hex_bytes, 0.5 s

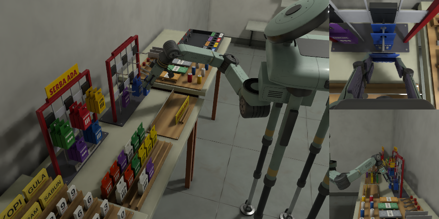R -85 829 1374, -47 86 17, 34 0 94, 50. Base. Camera 1729, 0 59 81, 100 0 0

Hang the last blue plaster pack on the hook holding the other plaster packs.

8AD7E6929800800800997800800800
